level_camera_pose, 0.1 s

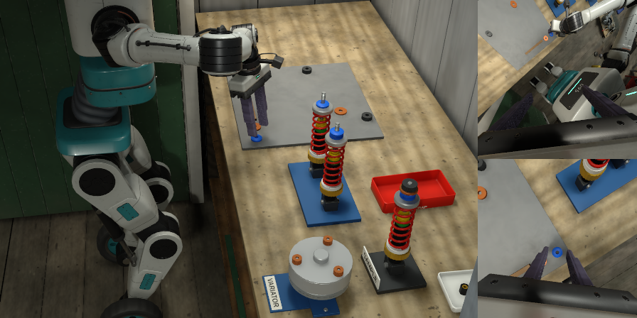R 43 1069 1491, 15 98 -9, -53 0 -85, 47. L -125 657 1784, -22 91 -36, -36 -41 -83, 128. Base. Camera 1124, 0 62 78, 100 1 0
R511767623515598491447500415047 L469664696478591464464459417128 B500500500

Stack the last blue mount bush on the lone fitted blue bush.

R511768623515599491447500415047
